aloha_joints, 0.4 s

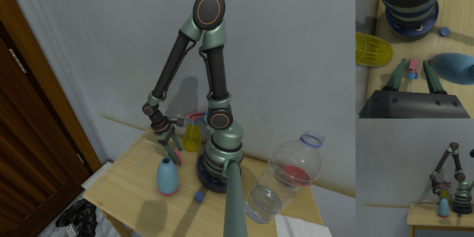R joints -11 9 143 52 9, 171 33 77, -40 -8 -91, -4 100 -7, 46. Camera 16 380 524, 33 -75 -57, -91 -41 0
[-0.191, 0.161, 2.491, 0.906, 0.164, 0.58]

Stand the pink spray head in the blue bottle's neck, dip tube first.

[-0.182, 0.335, 2.524, 0.698, 0.154, 0.58]
